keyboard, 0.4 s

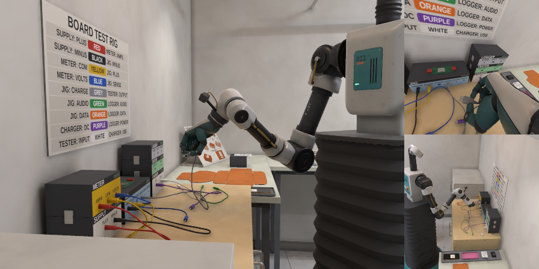R -43 160 1084, -28 92 -27, -69 0 72, 5, tips 18 32 107, 18 59 109, 7 45 63, -10 43 56, -22 42 51. Base. Camera 1198, 0 8 100, 100 1 0

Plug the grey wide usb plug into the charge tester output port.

> d2 r15 w34 k4 e22 j7 x5 thumb 1 0 0 index 0 -1 0
